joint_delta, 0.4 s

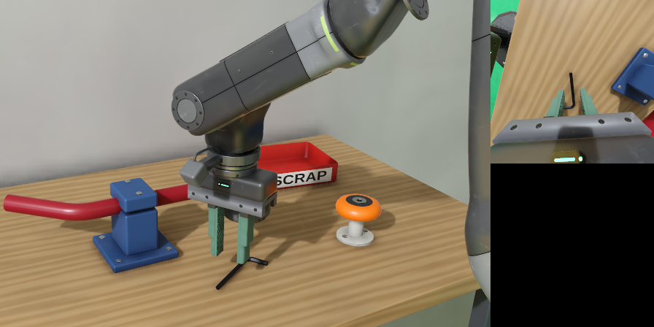R joints -31 26 97 0 57 -96, 454 158 46, 0 0 -100, 80 60 0, 30. Torso joints 380. Base. Camera -215 488 476, 82 -43 -37, -45 -89 4

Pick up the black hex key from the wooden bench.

R500509507500484500500 B500500500
